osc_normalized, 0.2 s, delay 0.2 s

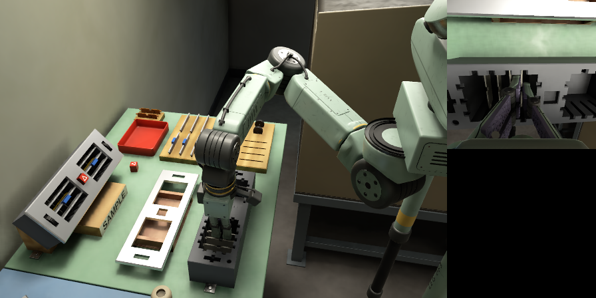R 564 96 28, 0 -7 -100, 0 -100 7, 2. Base. Camera 428 666 706, 18 -78 -61, -98 -21 -2

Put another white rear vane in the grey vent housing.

[-0.001, 0.002, 0.086, 0.000, 0.000, 0.000, 0.71, 0.000, 0.000, 0.000]
